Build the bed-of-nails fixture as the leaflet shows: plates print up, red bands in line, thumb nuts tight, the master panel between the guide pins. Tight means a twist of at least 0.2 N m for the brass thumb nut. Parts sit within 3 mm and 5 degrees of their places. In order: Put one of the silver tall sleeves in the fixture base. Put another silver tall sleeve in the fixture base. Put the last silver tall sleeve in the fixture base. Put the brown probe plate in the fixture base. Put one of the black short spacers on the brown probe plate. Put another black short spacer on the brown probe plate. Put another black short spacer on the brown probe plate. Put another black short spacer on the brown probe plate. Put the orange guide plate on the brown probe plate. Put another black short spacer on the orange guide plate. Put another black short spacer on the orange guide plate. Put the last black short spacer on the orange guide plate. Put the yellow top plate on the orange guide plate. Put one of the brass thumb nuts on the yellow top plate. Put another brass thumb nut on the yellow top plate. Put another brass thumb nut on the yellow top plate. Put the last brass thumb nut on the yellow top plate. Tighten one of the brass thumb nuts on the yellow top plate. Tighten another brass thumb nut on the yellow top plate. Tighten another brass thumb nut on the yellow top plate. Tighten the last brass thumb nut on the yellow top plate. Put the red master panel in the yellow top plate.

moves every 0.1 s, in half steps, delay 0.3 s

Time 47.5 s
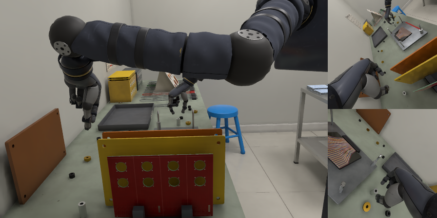C517 R512594549500600500401500483018t515524624i516570625m506543574r490540566l479539559e610529581 L452550399484599498505499400018t515476624i515429625m507457574r490460566l479461560e535514366

L496608495
L500608500
L501606502
L499600503
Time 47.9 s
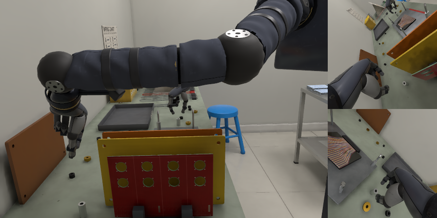C517 R512594549500600500401500483018t515524624i516570625m506543574r490540566l479539559e610529580 L445567393479598498510500401018t515476624i515429625m507457574r490460566l479461560e532514368

L501576502
L501548502
L503522501
L503506501
